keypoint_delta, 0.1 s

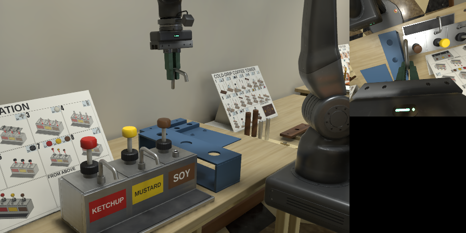R -3 176 1026, 5 100 -6, -81 1 -58, 9. Base. Camera 503, 0 28 96, 100 -1 0

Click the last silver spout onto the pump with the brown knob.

R498508447493501496511500502
